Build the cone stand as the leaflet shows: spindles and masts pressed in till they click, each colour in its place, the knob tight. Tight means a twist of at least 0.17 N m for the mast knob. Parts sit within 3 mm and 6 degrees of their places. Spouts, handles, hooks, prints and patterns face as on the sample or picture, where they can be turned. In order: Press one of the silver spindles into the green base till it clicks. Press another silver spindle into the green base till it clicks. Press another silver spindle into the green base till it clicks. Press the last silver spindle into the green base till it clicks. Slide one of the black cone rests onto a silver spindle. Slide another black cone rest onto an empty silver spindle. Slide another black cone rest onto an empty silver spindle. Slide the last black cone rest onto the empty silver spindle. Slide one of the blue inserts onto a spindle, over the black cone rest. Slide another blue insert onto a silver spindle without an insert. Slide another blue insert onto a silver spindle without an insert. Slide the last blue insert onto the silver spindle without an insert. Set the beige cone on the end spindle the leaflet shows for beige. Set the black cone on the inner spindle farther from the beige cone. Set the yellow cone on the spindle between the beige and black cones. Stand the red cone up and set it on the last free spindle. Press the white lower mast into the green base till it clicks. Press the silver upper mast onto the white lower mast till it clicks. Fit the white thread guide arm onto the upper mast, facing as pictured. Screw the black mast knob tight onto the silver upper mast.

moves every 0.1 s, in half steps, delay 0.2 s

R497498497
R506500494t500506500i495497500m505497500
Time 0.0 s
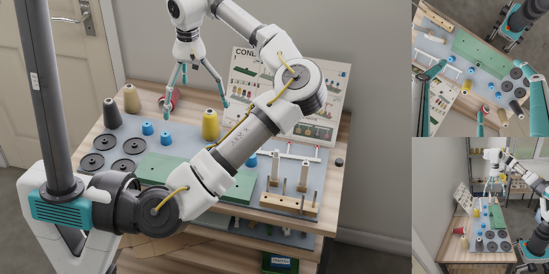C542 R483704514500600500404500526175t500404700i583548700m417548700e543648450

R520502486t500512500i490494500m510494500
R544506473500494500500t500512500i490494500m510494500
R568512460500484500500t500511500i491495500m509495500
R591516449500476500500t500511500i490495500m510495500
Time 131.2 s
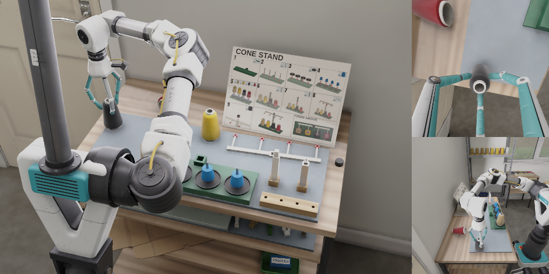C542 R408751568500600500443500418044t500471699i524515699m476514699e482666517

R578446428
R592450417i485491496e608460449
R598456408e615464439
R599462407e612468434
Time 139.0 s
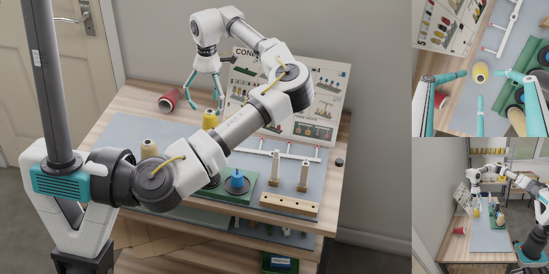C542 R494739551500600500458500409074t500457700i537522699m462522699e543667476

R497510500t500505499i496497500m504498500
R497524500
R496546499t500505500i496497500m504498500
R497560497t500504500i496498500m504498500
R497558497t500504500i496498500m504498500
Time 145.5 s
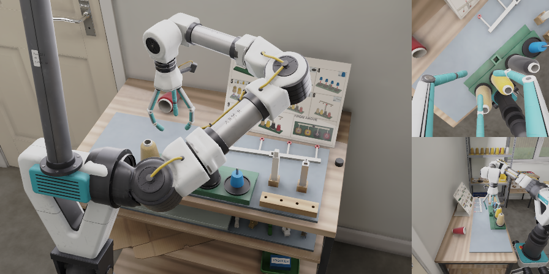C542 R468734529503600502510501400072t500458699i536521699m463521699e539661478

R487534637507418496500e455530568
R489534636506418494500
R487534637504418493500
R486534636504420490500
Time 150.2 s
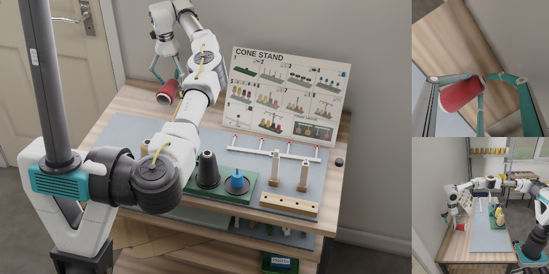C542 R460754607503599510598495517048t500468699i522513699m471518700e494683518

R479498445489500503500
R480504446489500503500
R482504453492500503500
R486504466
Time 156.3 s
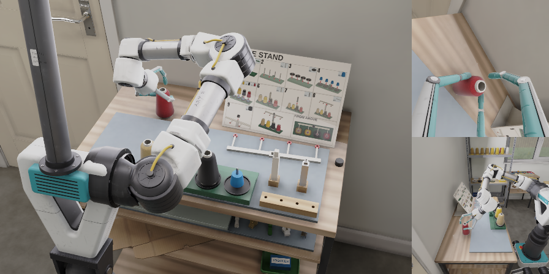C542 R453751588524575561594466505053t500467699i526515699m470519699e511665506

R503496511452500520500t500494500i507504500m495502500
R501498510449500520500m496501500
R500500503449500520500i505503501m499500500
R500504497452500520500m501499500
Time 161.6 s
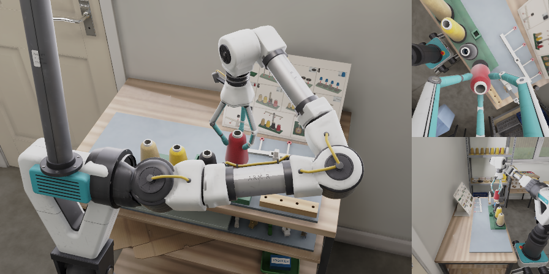C542 R514722488500600501598500518043t500472699i523514699m475515699e561684421

hold
hold
hold
hold
hold
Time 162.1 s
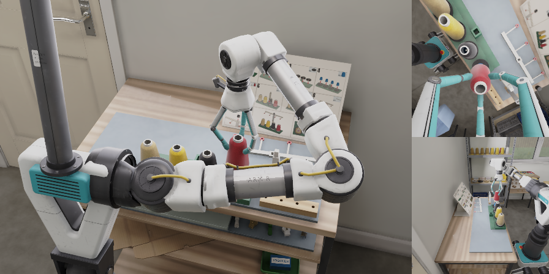C542 R514724488500600500598500518043t500472699i523514699m475515699e561684421

R496510499499500499500
R494526500499500496500m514491495
R494550500
R496570501
R497582500
R497582500
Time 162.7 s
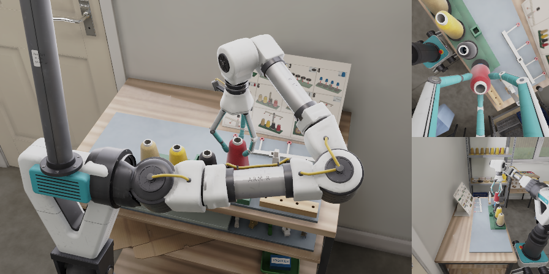C542 R514729488502600499598499518043t500472699i523514699m475515699e561686421

R496568499
R497550497
R497528497
hold
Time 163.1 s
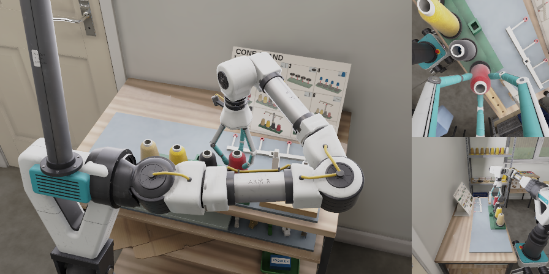C542 R513742489502600499598498518043t500472699i523514699m475515699e561689418

hold
hold
hold
R499498499t500505499i493496498m507495498
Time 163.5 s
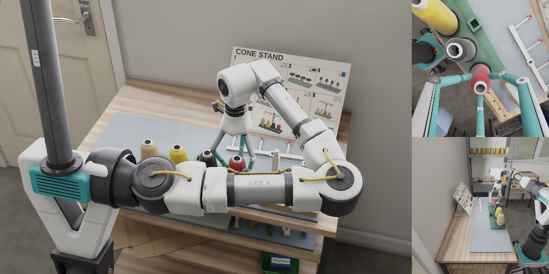C542 R514745488502600499598498518044t500472699i524514699m475515699e561690417

Rt500499500i500500501m500500501
Ri501500500m499501500
R497492500t500499500i501501500m499501500
R497480500t500498500i502501499m499501499
R499462501t500497500i502501500m498501500
R510438501t500492500i508504500m494503500
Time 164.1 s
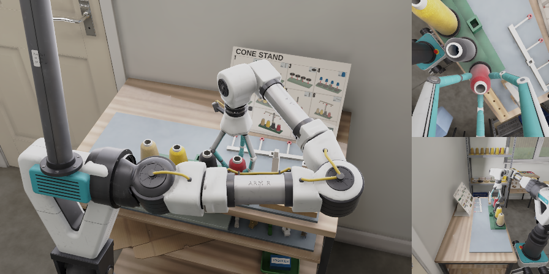C542 R514744489502600499598498518048t500470699i525515699m473516699e561690417

R521422504500504500500
R541426507500516500500
R554440511501530501500t500498501
R569460516501540501500i501501500m499501501
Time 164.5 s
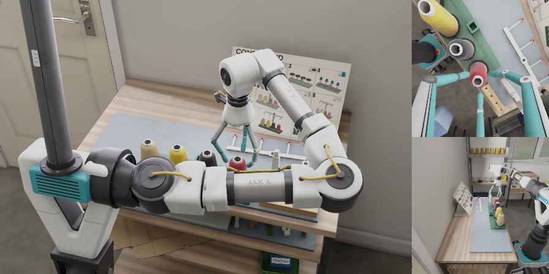C542 R517734489501600500599499515063t500462699i533519699m467519699e561688418

R579472517501546501500
R582482517500546500500
R579490517500546500500
R572498516500542500500
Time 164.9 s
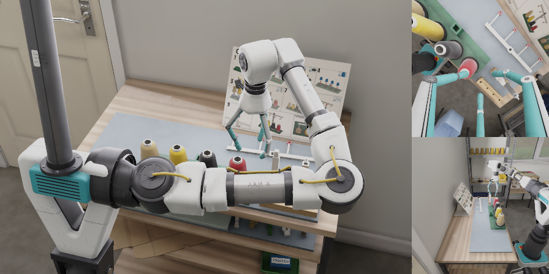C542 R529729492500600500600500492065t500461700i533519699m466520700e561688416

R564506513501536499500
R549514510501524499500
R535520507
R520518503
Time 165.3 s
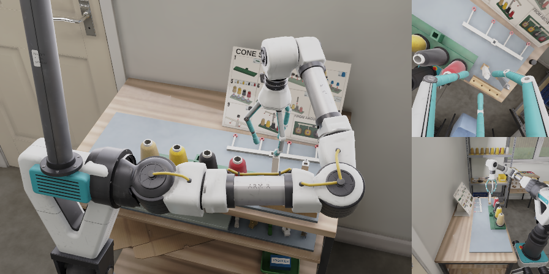C542 R540730495500600500596500472065t500461700i533519699m466520700e561689415

hold
hold
hold
hold
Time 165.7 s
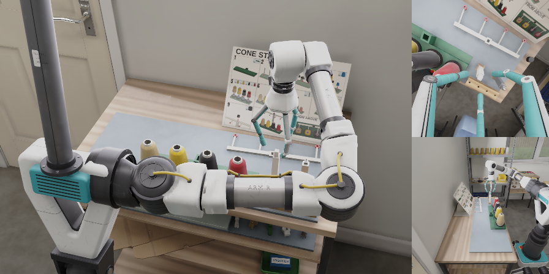C542 R543732495500600500595500470065t500461700i533519699m466520700e560690414

R496512499t500506500i496498500m505497500
R496526499500502500500
R496538499t500506500i496498500m505497500
R499540499t500506500i496497500m505497500
R499528499t500506500i496497500m505497500
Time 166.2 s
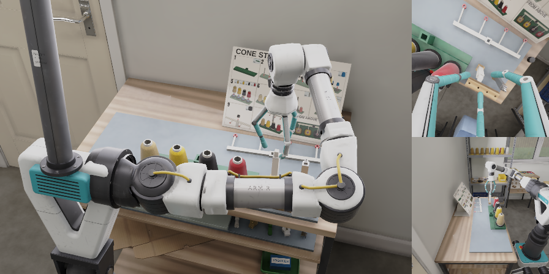C542 R543736495500600500595500469055t500467700i530518699m471517700e560691413

Rt500506500i496497500m505497500
Rt500506500i496498500m505497500
R496500499t500506500i496498500m505497500
Rt500506500i496498500m505497500
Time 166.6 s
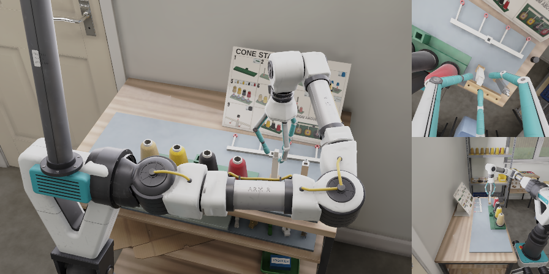C542 R543739495500600500595500469041t500475700i525514699m477513700e560692412

Rt500506500i496498500m505497500
Rt500506500i496498500m505497500
Rt500506500i496498500m505497500
Rt500506500i496498500m505497500
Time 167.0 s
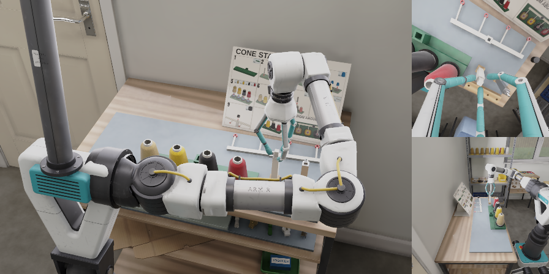C542 R543740495500600500595500469027t500483700i520512699m483510700e560692411

Rt500506500i496498500m505497500
Rt500506500i496498500m505497500
Rt500506500i496498500m505497500
Rt500506499i496498500m505497499
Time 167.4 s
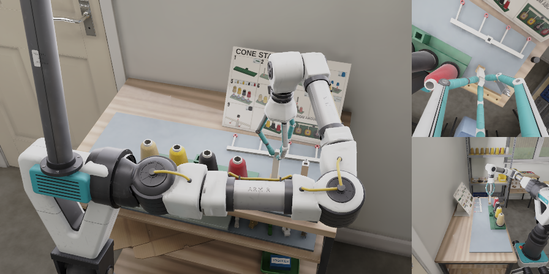C542 R543740495500600500595500469014t500491700i515509699m489506700e560692411

Rt500501499i496497500m501499499
Rt500504499i497498499m505497498
Rt500509496i491494496m512493495
Rt500512496i489494495m515491494
Ri488493495
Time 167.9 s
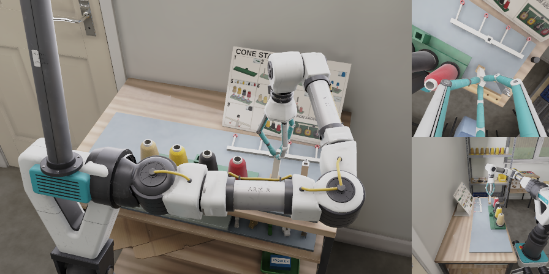C542 R543740495500600500595500469009t500493700i513508700m491506700e560692411

Rt500509497
R499494499
R499478499
R497458500
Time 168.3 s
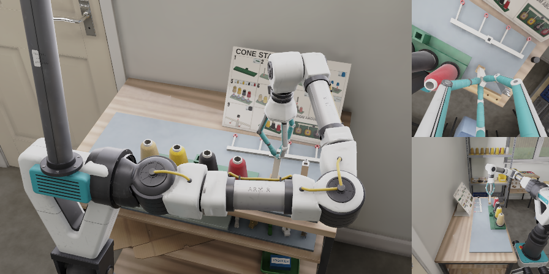C542 R543740495500600500595500469007t500495699i512507699m492505700e560692411

R494424500
R486398503
R456396513t500510496i486493495m515491494
R421414525t500512495i485492494m517490492
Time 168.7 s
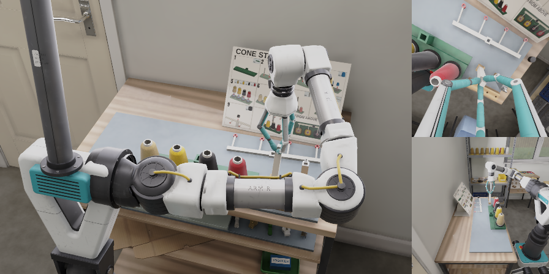C542 R542731495500600500595500469007t500495699i512507699m492505700e561690414

R387446537t500513495i483491493m518489492e503462579
R370476542e499466586
R360498544500498500500e496464586
R359510545e489472596
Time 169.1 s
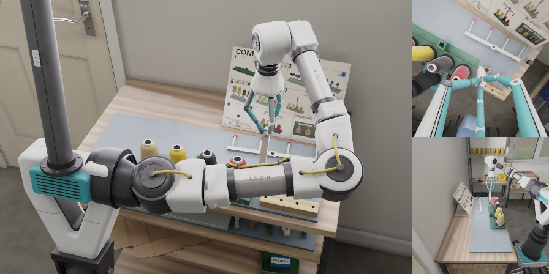C542 R528720500500600500595500469006t500495699i512507699m492505699e561684427

R357516547e484470600
R359518545
R361520542500498500500
R373522540
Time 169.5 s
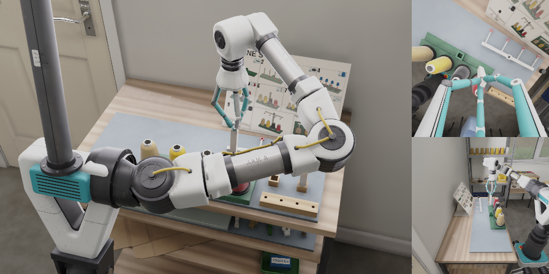C542 R506722508501600500595499470006t500495699i512507699m492505699e558678444

R398524531
R428524521
R459518510
hold
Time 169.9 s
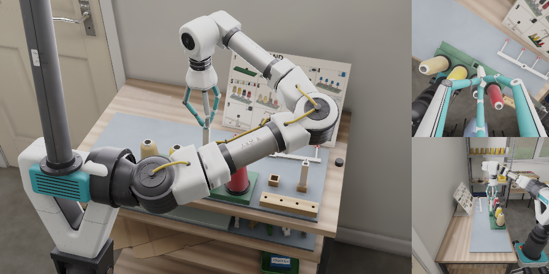C542 R488726514501600499596499471006t500495699i512507699m492505699e554676460

hold
R497498500501500501500
hold
R499498499i482492493m519490492
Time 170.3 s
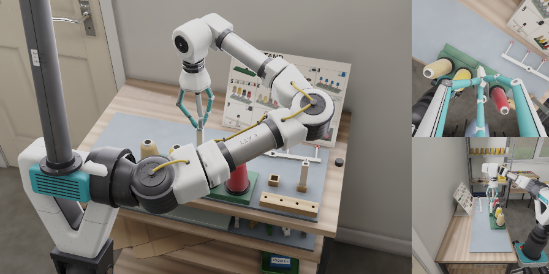C542 R486728514501600500596499471006t500495699i512507699m492505699e553676461

R496498499499500499500
R492502500496502496500
R486504503496504493500
R483508503494504492500
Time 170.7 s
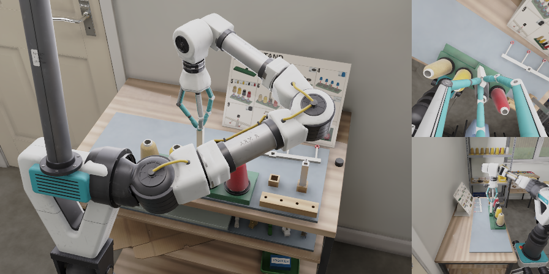C542 R486728514501600499596499470006t500496699i512508699m492505700e553676462

R486510503
R492510500e496498507
R496512499
R497510497
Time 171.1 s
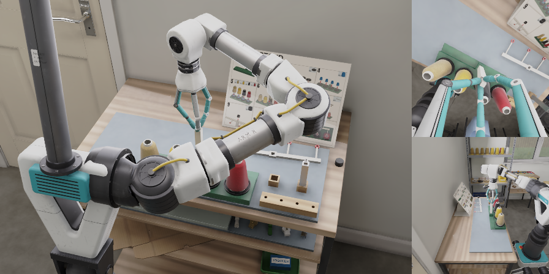C542 R484730515504600497595495469006t500496699i512508699m492505700e551675466

R497508497
hold
Rt500511496
hold
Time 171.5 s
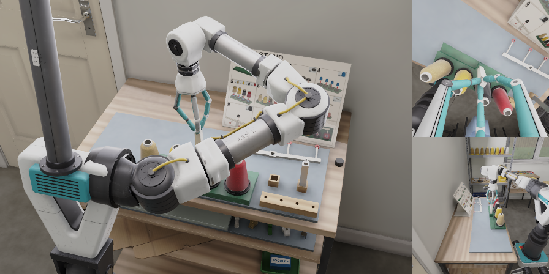C542 R484732515504600497595495469006t500496699i512508699m492505700e551675465

hold
R496510499
R496522499
R497534500
R499536499
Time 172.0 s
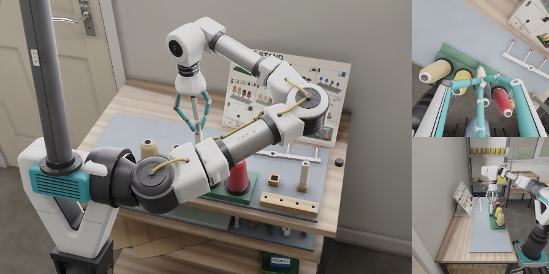C542 R484733515504600497595495469006t500496699i512508699m492505700e551676466

R499534499
R497530497
R496528499
R497530500
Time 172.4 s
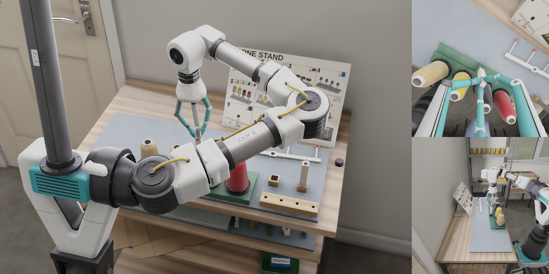C542 R484739515504600497595495469006t500496699i512508699m492505699e552678465

R500530500499500499500t500513495i484490494m518489493
R499524501
R499512501
R500502500
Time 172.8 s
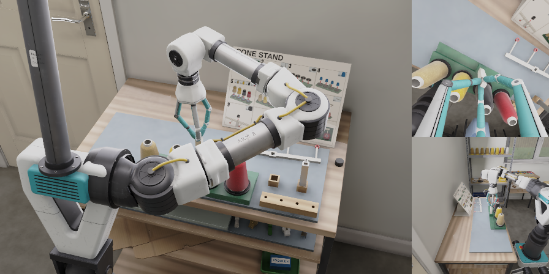C542 R484739515505600497595494469006t500497698i512508698m492506698e552679466

R499498499
hold
hold
hold
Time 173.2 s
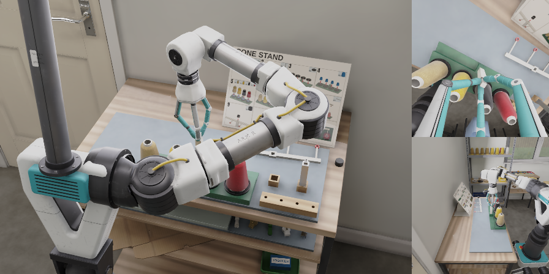C542 R484739515505600496595494469006t500497698i512508698m492506699e551679466

R499502499t500506498i492495498m509494497
Rt500501500i499500500m501500500
Rt500499500i501500500m499501500
R497496500t500499500i501501500m499501500
R497480500t500498500i502501500m498501500e503488492
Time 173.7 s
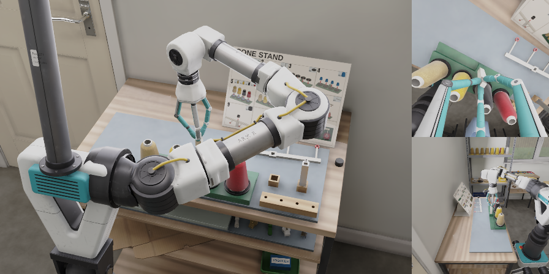C542 R484739515505600496595494469009t500495699i513509699m491506699e552679466

R501460499t500497500i502501500m498501500
R521436490t500487500i508504500m493504500
R550424479t500482500i512506500m489506500
R586436468501500501500t500484500i511506500m489505500
R616460458503498503500i506503500m494503500
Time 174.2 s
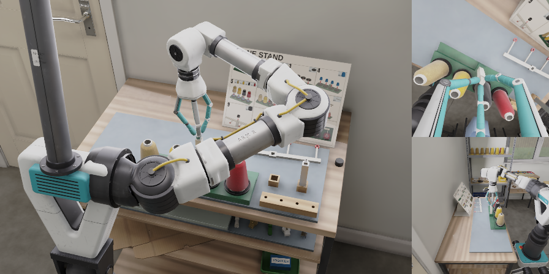C542 R486733514505600496595494469023t500486699i519511699m485509700e552676463

R633484452i501500500
R640500451500496503500i498498500
R640508451i496498500
R640510451501498501500
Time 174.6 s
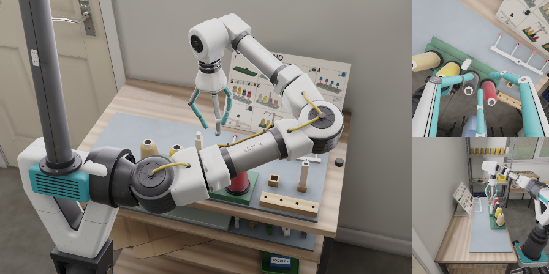C542 R504727508503600498595496470043t500474699i527515699m477513700e559680444

R640512451501498501500
R640512451501498501500
R640512451501496501500
R640512451
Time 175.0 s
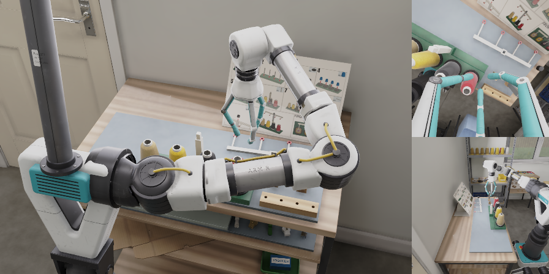C542 R527728501501600499596498471040t500474699i523514699m477513700e561687424

R634514451501496501500
R624518455
R599522463
R571524475
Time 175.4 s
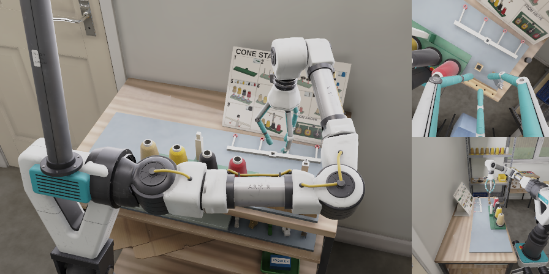C542 R549731493500600499596500473040t500474699i523514699m477513700e560691410

R537516486501500499500
R516508493
hold
hold
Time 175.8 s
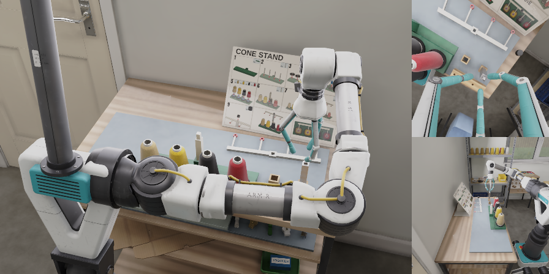C542 R561735489499600500596501473040t500474699i523514699m477513700e559693406

hold
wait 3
R496496501
hold
hold
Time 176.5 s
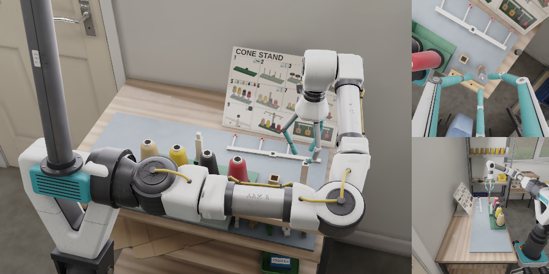C542 R562735489500600500596500473040t500474699i523514699m477513700e559693405

hold
hold
R497510497500502500500
R499526499
R499550499
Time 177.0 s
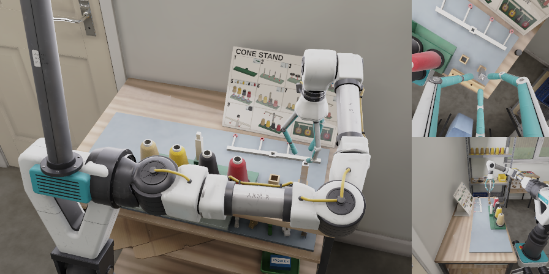C542 R561735490500600500596500473040t500474699i523514699m477513700e559693406

R499564499500502500500
R497564497
R497552497
R497532497
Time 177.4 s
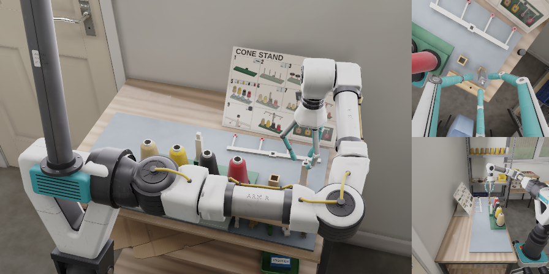C542 R562744490499600500596500472040t500474699i523514699m477513700e559694403

hold
hold
hold
hold
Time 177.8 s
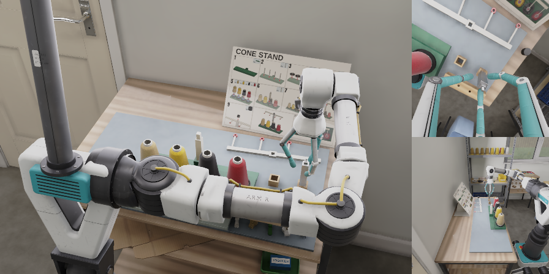C542 R562749489500600500596500472040t500474699i523514699m477513700e558694402

Rt500504501i496497501m505497500
Rt500510501i491495501m510494500
Rt500511500i490494500m510494500
Rt500503499i497498499m503498499
Rt500506498i492495497m508496497
